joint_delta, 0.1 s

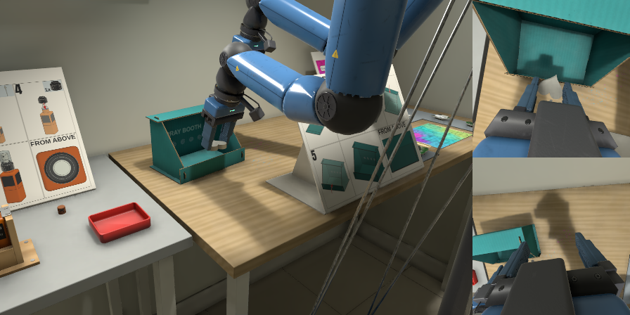R joints -22 24 91 -6 -99 18, 593 -29 211, 28 1 -96, 4 -100 0, 94. L joints -10 -4 104 -4 -82 12, 482 158 89, 33 1 -94, 3 -100 0, 49. Torso joints 778. Base. Camera -185 698 410, 68 -62 -39, -67 -74 2

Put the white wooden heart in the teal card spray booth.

L499503497498499506485 B500500500
